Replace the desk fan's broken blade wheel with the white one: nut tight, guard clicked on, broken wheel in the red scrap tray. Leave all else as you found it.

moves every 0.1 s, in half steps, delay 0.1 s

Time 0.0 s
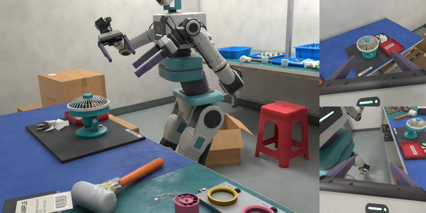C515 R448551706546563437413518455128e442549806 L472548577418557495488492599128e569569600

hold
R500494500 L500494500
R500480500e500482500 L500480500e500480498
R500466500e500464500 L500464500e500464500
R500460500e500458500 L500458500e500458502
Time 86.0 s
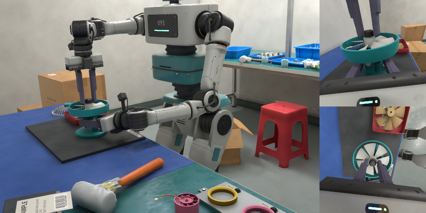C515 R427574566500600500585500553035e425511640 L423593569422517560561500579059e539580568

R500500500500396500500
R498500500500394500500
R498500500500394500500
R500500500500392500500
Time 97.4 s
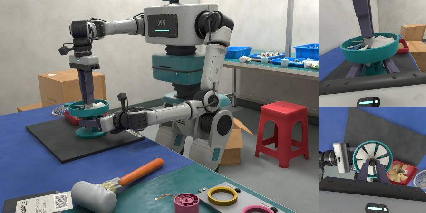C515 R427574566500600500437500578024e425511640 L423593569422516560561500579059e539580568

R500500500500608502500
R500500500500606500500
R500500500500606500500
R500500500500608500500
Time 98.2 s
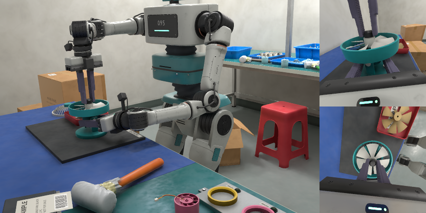C515 R427574566500600500581500559024e425512641 L423593569422517560561500579059e539580568

R500500498500510502500
hold
hold
R500500498500500500510
R500500498500500500509
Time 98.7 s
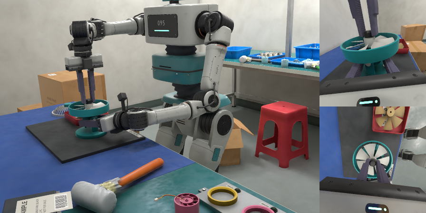C515 R427574566500600500586500551024e426512640 L423593569422517560561500579059e539580568

hold
hold
R500500500
hold
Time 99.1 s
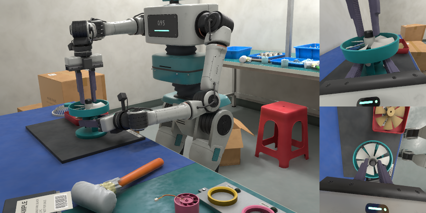C515 R427574565500600500586500551033e426512640 L423593569422517560561500579059e539580568

R500500500500476500500
R500500500500432500500
R498502500500402500500
R498502500500394500500
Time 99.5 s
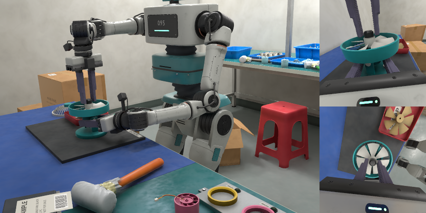C515 R427574566500600500564500577033e426512640 L423593569422516560561500579059e539580568

R500500500500394500500
R500500500500394500500
R500500500500392500500
R500500500502392500500
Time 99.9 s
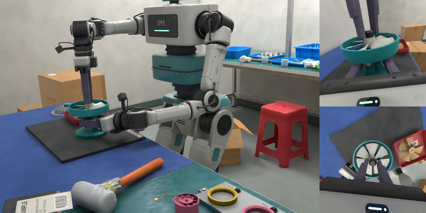C515 R427574566500600500488500599033e425511641 L423593569422516560561500579059e539580568

R498500500502394500500
R500502498500394500500
R500502498500392498500
R500500500500392500500
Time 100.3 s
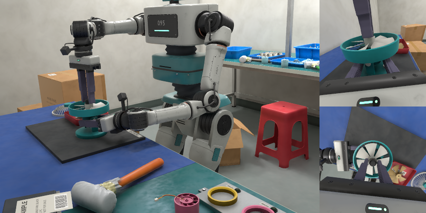C515 R427574566500600500419500559033e425511640 L423593569422516560561500579059e539580568

R500500500500394500500
R498500500502394500500
R498500500502392500500
R500500500500392498500
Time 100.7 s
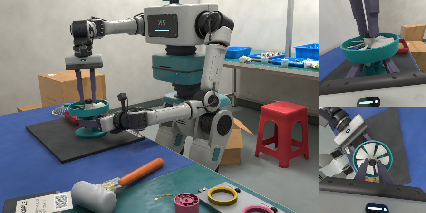C515 R427574566499600500402499481033e425510640 L423593569422516560561500579059e539580568

R500502500500394498500
R500502500500394500500
R500500500500392500500
R500500498500392500500
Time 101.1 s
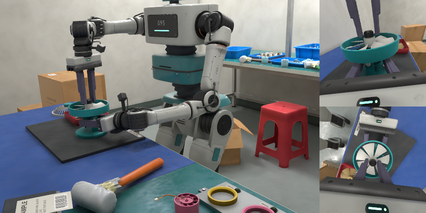C515 R427574566500600500447500415033e425510641 L423593569422516560561500579059e539580568

R500500498502394500500
R500500500502394500500
R498500500500394500500
R498500500500392500500
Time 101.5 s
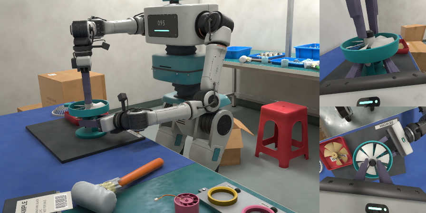C515 R427574566500600500516500401033e425510640 L423593569422516560561500579059e539580568

R500500500500416500500
R500500498500462500500
R500500498500492500500
R500502500
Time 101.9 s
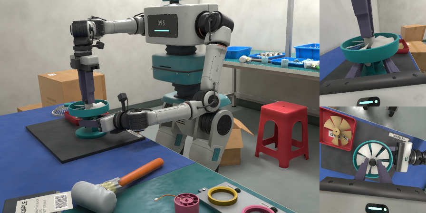C515 R427574566500600500568500426033e425510641 L423593569422516560561500579059e539580568

R500502500500500500467
hold
hold
R500500500
hold
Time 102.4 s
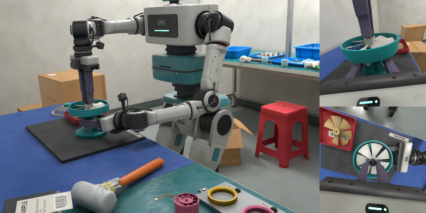C515 R427574566500600500568500427025e425510641 L423593569422516560561500579059e539580568

hold
R500500500500524500500
R500500500500568500500
R500500500500598500500
R500500500500606500500
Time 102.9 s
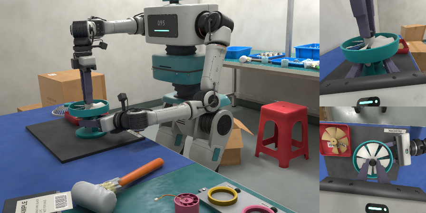C515 R427574566500600500539500408025e425510641 L423593569422516560561500579059e539580568

R500500500500606500500
R500500500500606500500
R500500500500608500500
R500500500500608500500
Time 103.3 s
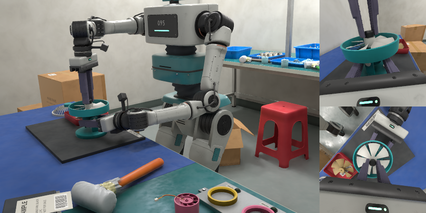C515 R427574566500600500470500405025e425510640 L423593569422516560561500579059e539580568

R500500500500608500500
R500500500498608502500
R500500498498606502500e498508500
R500500498500606500500
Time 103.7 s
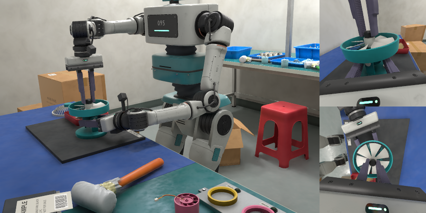C515 R427574566500600500406500467025e425510641 L423593569422516560561500579059e539580568

R500500498500608502500
R500500500498608502500
R500500500498606502500
R500500500500606502500
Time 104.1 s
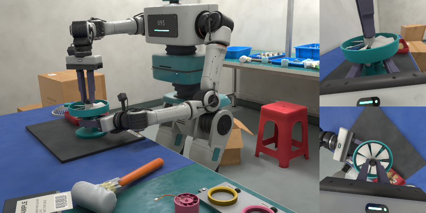C515 R427574566500600500412500547025e425511641 L423593569422516560561500579059e539580568

R500500500500608500500
R500500500500608502500
R500500500500606502500
R500500500500606500500
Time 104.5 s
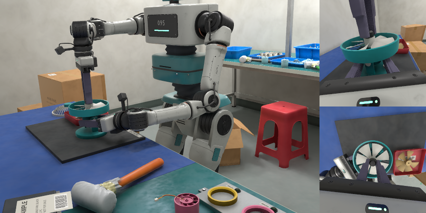C515 R427574566500600500474500596025e425511641 L423593569422516560561500579059e539580568

R500500500500608500500
R500500500500608500500
R500500500500606500500
R500500500500608500500
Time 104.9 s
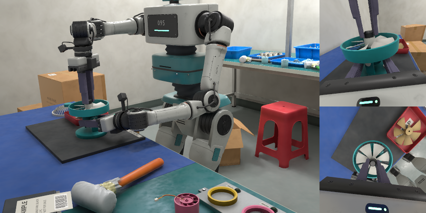C515 R427574566500600500552500585025e425512641 L423593569422516560561500579059e539580568

R500500500500584500500
R500500500500540500500
hold
R500500500500506500500
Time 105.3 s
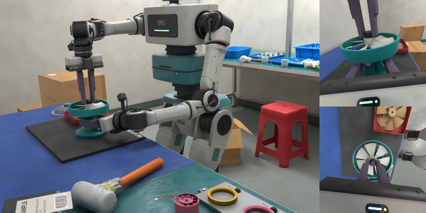C515 R427574566500600500585500553025e425512641 L423593569423516561562500578059e538580568

hold
hold
R500500500500504500513
hold
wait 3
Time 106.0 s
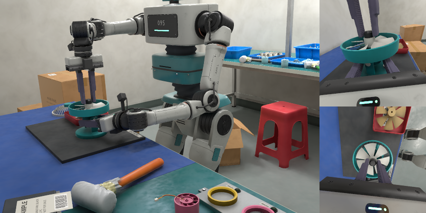C515 R427574566500600500585500553037e425512641 L423593569423516561562500578059e538579568

hold
R496486503500496502500
R493462507499486506500
R484456527497474509505
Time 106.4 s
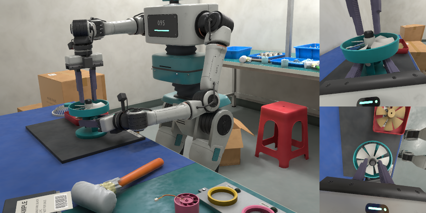C515 R427572566499600500584501554038e425511641 L423593569422516561562500579059e539580568

R467472560498466512500
R455488583500464512507
R452498589500464512500
R454506589502466512500
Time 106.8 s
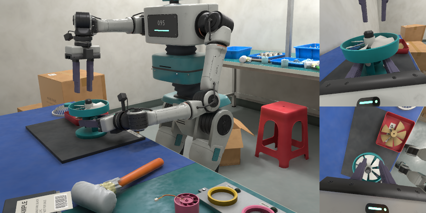C515 R419566580489599496567510574045e416507653 L423593569422516560561500579059e539580568

R454512589504466513500
R454520589504466513503
R454524587506466513500
R456528586508466513500
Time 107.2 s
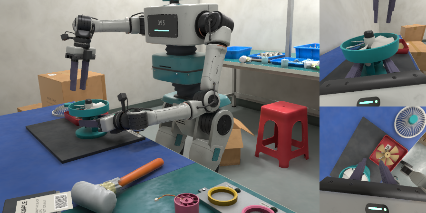C515 R409569600480598494544515589048e407508674 L423593569422516560561500579059e539580568

R456530586508468513500
R455530584507468515503
R455530584507468515500
R457532584509468515500
